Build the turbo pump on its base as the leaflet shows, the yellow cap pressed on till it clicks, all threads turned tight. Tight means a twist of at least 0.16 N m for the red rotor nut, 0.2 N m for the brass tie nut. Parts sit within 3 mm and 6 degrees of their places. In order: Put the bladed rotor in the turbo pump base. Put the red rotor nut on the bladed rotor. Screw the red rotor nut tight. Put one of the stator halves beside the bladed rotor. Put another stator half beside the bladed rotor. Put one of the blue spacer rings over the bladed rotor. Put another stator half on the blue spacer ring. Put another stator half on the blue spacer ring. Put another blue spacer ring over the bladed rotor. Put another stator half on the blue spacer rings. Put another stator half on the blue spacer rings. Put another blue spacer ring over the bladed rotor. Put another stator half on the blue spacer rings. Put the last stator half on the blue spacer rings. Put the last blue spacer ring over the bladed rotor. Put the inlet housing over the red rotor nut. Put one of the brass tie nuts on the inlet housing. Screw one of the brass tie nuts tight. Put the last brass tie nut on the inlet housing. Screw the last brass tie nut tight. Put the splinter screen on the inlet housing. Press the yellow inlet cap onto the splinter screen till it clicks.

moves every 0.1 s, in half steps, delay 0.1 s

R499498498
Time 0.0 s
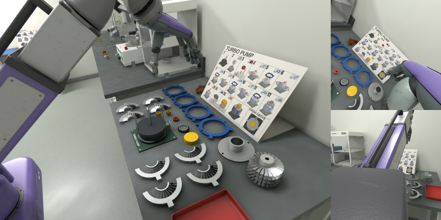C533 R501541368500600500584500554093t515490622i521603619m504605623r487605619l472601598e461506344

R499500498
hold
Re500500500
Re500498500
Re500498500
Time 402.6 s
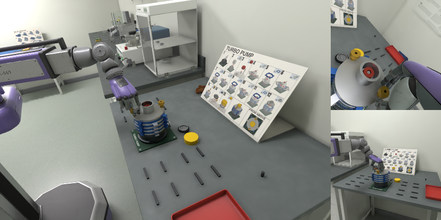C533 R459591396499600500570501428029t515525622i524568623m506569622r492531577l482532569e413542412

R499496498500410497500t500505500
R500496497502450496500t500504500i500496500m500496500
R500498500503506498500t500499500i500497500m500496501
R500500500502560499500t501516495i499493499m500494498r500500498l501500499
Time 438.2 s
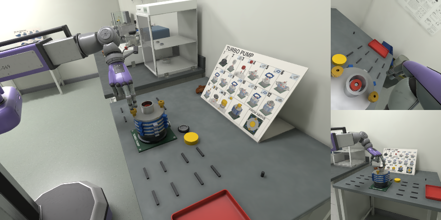C533 R459579396500600499534499406093t516490622i523604619m506604623r492531578l482532570e421532419

B520502500
B534504500
B544505500
B548506500
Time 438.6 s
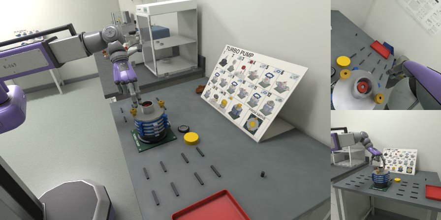C533 R465579401500600500534500406093t515490622i524604619m506605623r492531578l482532570e427532424

B549506500
B541505500
B530503500
B516502500
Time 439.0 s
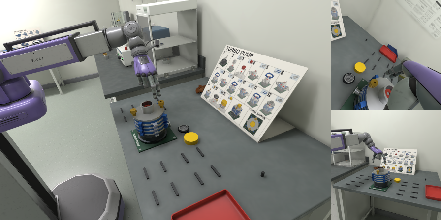C533 R481580414500600499534499406093t515490622i524604619m506605623r492531578l482532570e443532437

hold
hold
hold
hold
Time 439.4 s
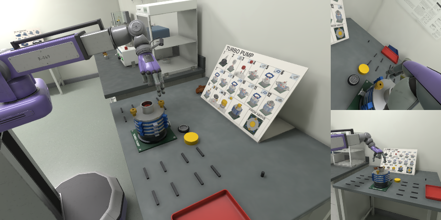C533 R483579416500600499534499406093t515490622i524604619m506605623r492531578l482532570e445532439

R524504496500508500500t500503500i500498501m500497500
R548510488500518500500t500506500i500495502m500494500
R576524483500528500500t500509500i500492503m500491500
R593540479500534500500t500510500i500490503m500490500
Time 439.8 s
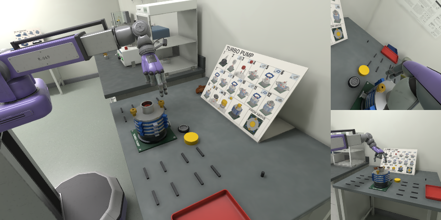C533 R488580416500600499529499404093t515493622i524602620m506602623r492531578l482532570e451533439

R602550478500536500500t500510500i500490502m500489500
R599554477500538500500t500511500i500490502m500489500
R586558479499538498500t500505500i500498500m500498500
R567564480499540498500t501520498i499491501m500491499r500499497l501500498
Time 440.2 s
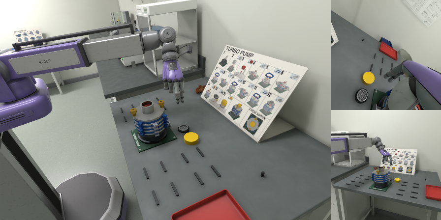C533 R507590412499600500504500400069t515505622i524589623m506589623r492531578l482532570e477540438

R539570482500540497500t500498500i500497500m500498500r499500500l500500501
R513574484502540499500t500498500m500498500l500500501
R484580484502540499500t500499500i500501500m500497500r500501500l500500501
R462582488500538500500t501521496i499491500m500488498r500499496l501500497
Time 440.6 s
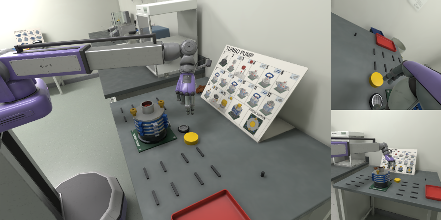C533 R516602408500600500480500402056t516513622i523584623m506584623r491531578l482532570e494552435

R451572490500532500500t500502500i500501500m500499500r500500499l501500500
R457554494500524500500t499493500m500505500r500500501
R472530495500514500500i501505499
hold
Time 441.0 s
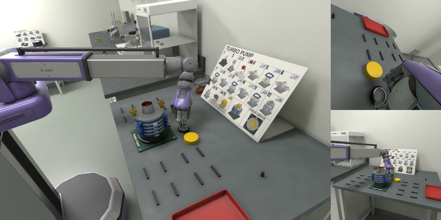C533 R509618406500600500456500410051t515516622i523583623m506581623r491531577l482532569e492565432

Rt500498500
hold
hold
R497512500
R496526501t500501500i500497500m500498500
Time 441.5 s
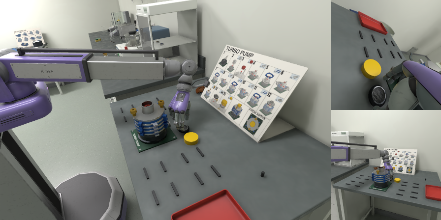C533 R507620406500600500454500411060t515510622i524585623m506585623r491531578l482532570e492566432

R496534501m500499500
R497528500t500509500i499493501m500495500r500500498l500500499
R499518498t500501500i500499500m500499500r500500499l500501501
Rt500503500i500498500m500498500l500501501
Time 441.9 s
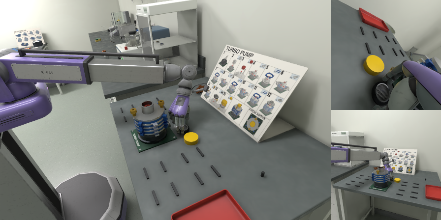C533 R507625406500600500454500411055t515512622i524581623m506583623r491531578l482532570e492571432

Rt501511498i500495499m500495499r500499497l501500498
R498500501t500498500i500498500m500499500r500500501l501500501
Rm500497500r500500501
Rt500504500i500496500m500498500r500500501l500500502
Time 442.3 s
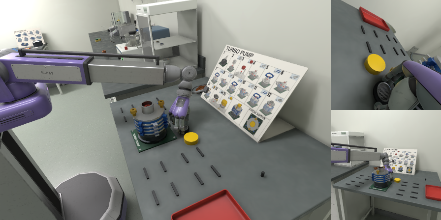C533 R507626406500600500454500411047t515517621i524578623m506580622r491531577l482532569e492572432

Rt502523495i499487499m500488498r500499496l501500498
Rt504539487i498479497m500481495l501499496
Rt505543482i498476495m500479493r500499496l502499496
Rt505543481i497475494m499477492r500499496l502499496
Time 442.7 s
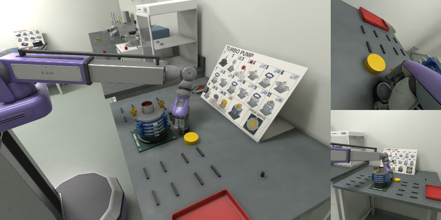C533 R507626406500600500454500411043t515518621i524576623m506577622r492530575l482531567e492572432

Rt505543481i497474494r500499496l502500496
Rr500499496l501499496
Rr500499496l501499496
Rr500499496l501500496
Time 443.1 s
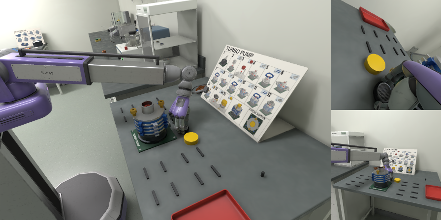C533 R507626406500600500454500411042t515519622i524576623m505577622r492529571l484530562e492572432

Rr500499496
R502484499r500499496
R503458498r500500496l500500498
R511428492t504540483i498476495m500478493r500500496
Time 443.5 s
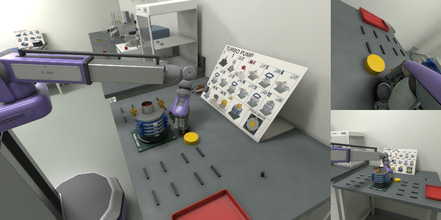C533 R507625406500600500454500411042t515519622i524576623m505577622r492528568l484530559e492571432

R524410486500498500500t503533488i498481496m501483495l500501499
R532398480t502531489i498482497r500500497
R532392475500496500500t503534488i497480497m500482495
R507392478t503536486i497479496m499481494r500501498
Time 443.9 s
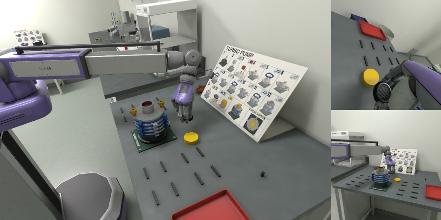C533 R512607403500600500455500411043t515518622i524576623m507577622r492528565l483531556e496557430

R467398484500496500500t505540483i497477495m499479493
R428412492t505542482i497475494m500477492
R406426498500496500500t505543481m500476492
R396438502
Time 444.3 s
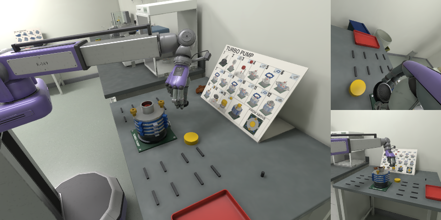C533 R505588400500600500457500410043t514519622i524576623m506577622r492529564l483531556e491540427

R391444505i498475494m499477492
R390458507498498501500
R387474506498496501500
R403504505t507544480
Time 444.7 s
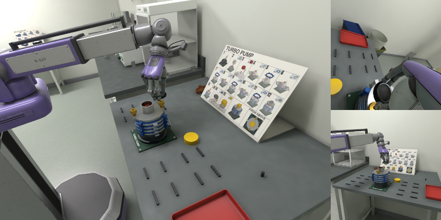C533 R484578401501600500459500409042t514518622i525575623m506577622r492529564l483531556e470531428

R439532504501498502500
R472540502501498502500
R491526501
hold
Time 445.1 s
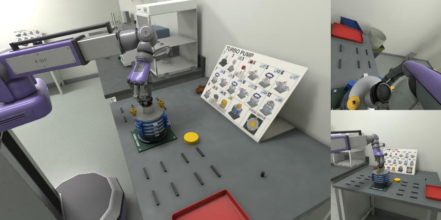C533 R473584402500600500461500408042t514518622i525575623m506577622r492529564l483531556e455535428

Rt506537485i497480496m499481494r499500498
Rt505532489i497483497m499484496
hold
R500500497508500497500
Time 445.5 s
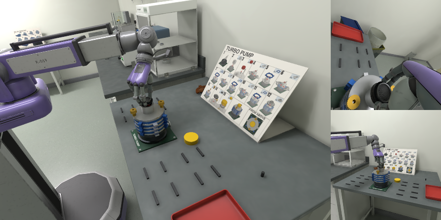C533 R473584402500600500461500408043t516518622i524576623m505576623r492529564l483531556e455536429

R500502497514500495500
R499502496517500493500
R499502496514500492500
R498502497509500496500
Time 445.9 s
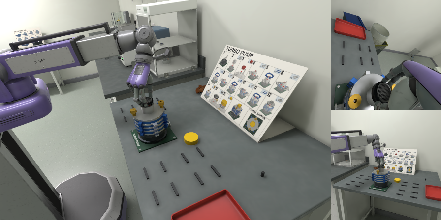C533 R473585401503600509461509408043t516518622i524576623m505577623r492529564l483531556e454534425

R497504500
R498504497
hold
R497500495
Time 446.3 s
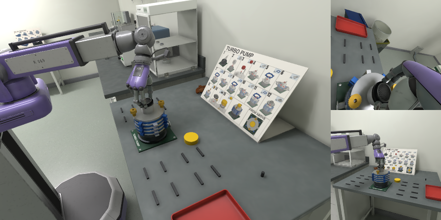C533 R473586401504599511461512409043t516518622i524576623m505577623r492529564l483531556e453534423

R497500495497500500500
R498500497494500502500
R500500500488500504500
R501502502486500505500t503537486i498479496m501482494r500500499
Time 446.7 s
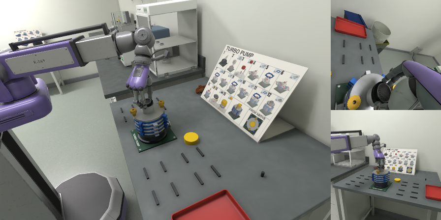C533 R473586401503600509461510408043t516518622i524576623m505576623r492529564l483531556e453535424

R500502503487500506500t503541483i498477495m500480493
R500502503491500504500t504544480i498475494m500478492
R501502502494500502500
R501502502
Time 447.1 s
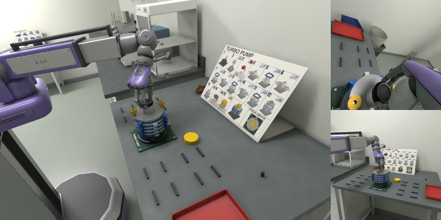C533 R473586401500600501461501408042t515518622i524575623m506576623r492529564l483531556e455537427

R500500500498500501500
hold
hold
R498500501t504535488i497482497m500483495
R498502501t501513498i499494500m500494499r500500499
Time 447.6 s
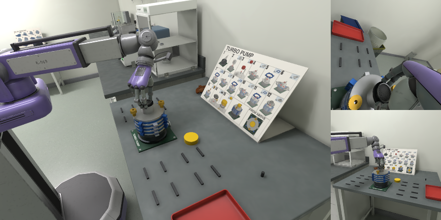C533 R473587401500600500461500408042t514518622i525575623m506576623r492529564l483531556e455538428

Rt500499500i500501500m500501500r500500499l499500500
Rr499500500l499500500
Rr499500500l501500500
Rt500500499i500501500m500501500r500500501l501500500
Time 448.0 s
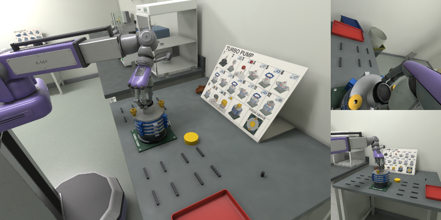C533 R473587401500600500461500408047t514516622i525577623m506578623r492529564l482531556e455538428

Rt500498500i500502500m500503500r501500500
Rt500493500i500506500m500507500r500500503l500500502
Rt501494500i499507500r500501507l500500508
R500488497t501498500i499504500m500503500r499501506l500500510
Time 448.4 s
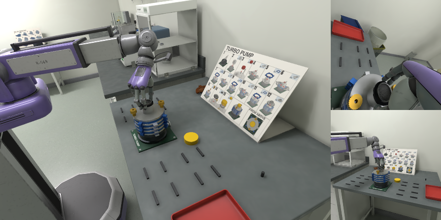C533 R473587401500600500461500408056t514512622i525581623m507583623r492529566l483531557e455538428

R503462498t500502500i499500500m500499500l500501510
R518450495t500497500i500504500m500505500r500501503
R551470486500502500500i500505500m500504500r500501503l500501504
R584500477500504500500r500501503
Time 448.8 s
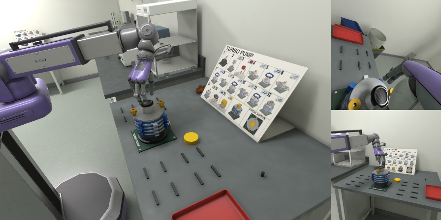C533 R475580401500600500461500408062t515509622i524586623m507587623r492530574l482532567e457533428

R603522472r499501503l500501502
R604530474500502500500l500501502
R604532474499502498500
R604536474499504498500r500500501
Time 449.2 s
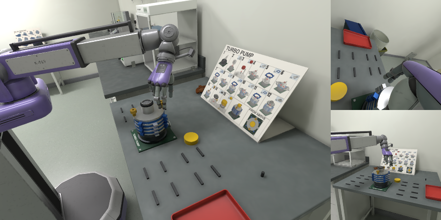C533 R495585396499600500459500409067t515507622i524589623m507588623r491531577l482532569e476535424

R600540472l501500501
R590550471500504497500
R568568475500504497500
R537584479l500500501
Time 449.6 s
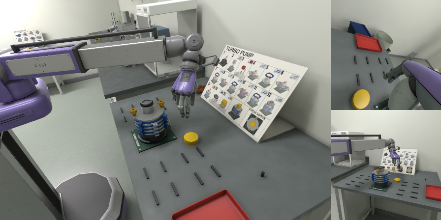C533 R514594390499600500456500410067t515507622i524589623m507588623r491531578l482532570e496542419

R496594488499502498500
R474592494499502498500
R473578500
R484558499500502500500
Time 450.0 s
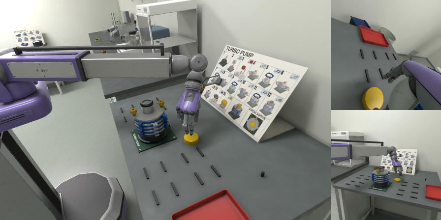C533 R514612388500600500455500411067t515507622i524589623m507588623r491531579l482532570e499558416

R493528500
R497508500
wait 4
R498496501
hold
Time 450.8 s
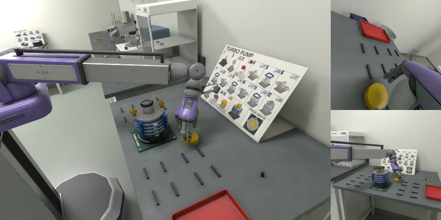C533 R513618388500600500454499411067t515507622i524589623m507588623r491531579l482532570e498565416

hold
hold
R497514500
R497528500502500499500t500501500m500498500
R497536500t500502500i500497500
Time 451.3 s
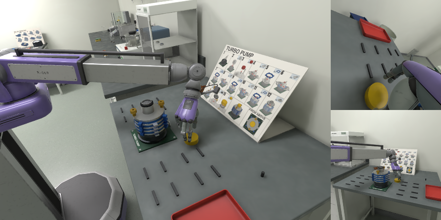C533 R513619388500600500454500411066t515507622i524589623m507588623r491531579l482532570e498565416

R498534501t501510500m500494500r500500498l501500499
R500522500t500500501i500501500m500499500r500500499l501500500
Rt500499500i499500500
Ri500499500
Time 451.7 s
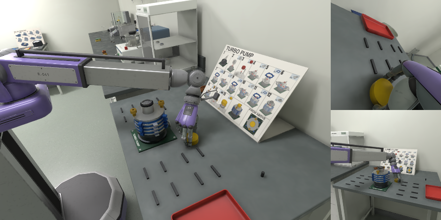C533 R513625388500600500454500411060t515511622i524587623m507585623r491532578l482532570e498571416

Ri500499500m500498500
Rt500504500i500497500m500495500
Rt500504500i500496500
Ri500496500m500495500
Rt500503500i500496500m500495500
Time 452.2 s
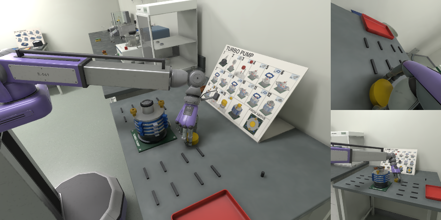C533 R513625388500600500454500411056t515512622i524583623m507582623r491531578l482532570e498571416

Rt500498500i500496500m500500499
Ri500496500m500501500
Ri500501500
Rt501519498i499494500m500490499r500499498l500500499
Rt502536491i499484498m499481495r500499496l501499497
Rt504546483i498476496m499475492l502499496
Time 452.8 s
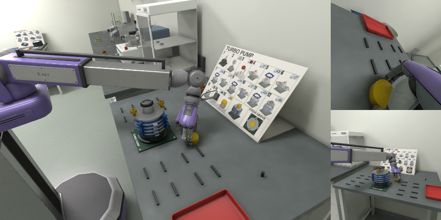C533 R513625388500600500454500411053t516512622i524580623m507580623r491531578l482532570e498571416

Ri498476496r500499496l502500496
Rt504545482i498475495m499474491r500499496l502500496
Rr500499496l501499496
Rr500499496l501499496
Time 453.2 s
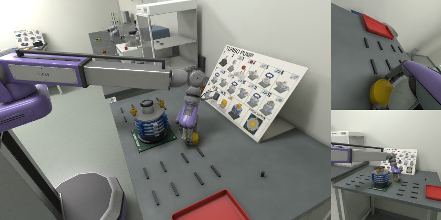C533 R513625388500600500454500411049t516515622i524579623m506579623r491530574l483531564e498571416

Rr500499496l500499496
R497486500r500499496
R497462500r500499496l500500498
R497438500r500500496l501501498
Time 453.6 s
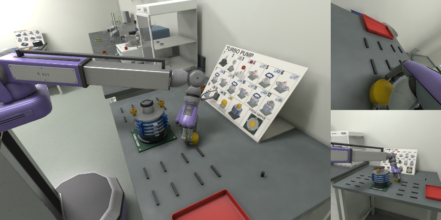C533 R513625388500600500454500411049t516515622i524578623m505579623r492529569l483530559e498570416

R498426501
R498424501r500500496l500501499
R498422501
R494420502
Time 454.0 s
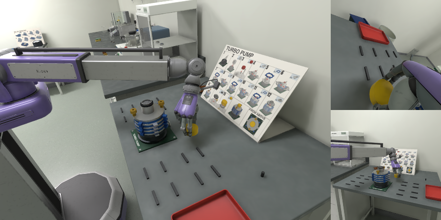C533 R513612388500600500454500411049t516515622i524578623m505579623r492529566l484531557e497559416

R488416504500498500500
R477414509500494500500
R458414517500490500500
R437420525500486500500
